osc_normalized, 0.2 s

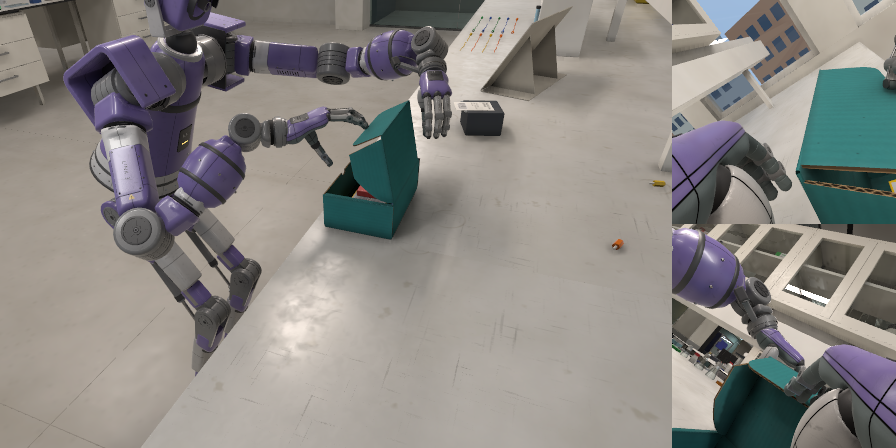R 510 -27 1057, 65 39 -65, 55 35 76, 96, tips 16 -12 123, 21 104 125, 4 106 125, -12 107 122. L 682 55 1073, 12 -32 -94, -33 88 -35, 50, tips 15 -14 124, 21 -79 126, 4 -79 125, -13 -80 122. Base. Camera 851 -939 1479, -31 77 -55, 93 36 -2

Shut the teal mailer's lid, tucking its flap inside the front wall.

[0.000, 0.000, 0.000, 0.000, 0.000, 0.000, -1.00, 0.000, 0.000, 0.000, 0.000, 0.000, 0.000, 0.000, 0.000, 0.000, -0.007, -0.001, -0.004, -0.027, -0.262, 0.022, 0.000, 0.002, -0.131, -0.04, 0.000, 0.000, 0.000, 0.000, 0.000, 0.000, 0.000, 0.000, 0.000, 0.000, 0.000, 0.000, 0.000, 0.000, 0.000]
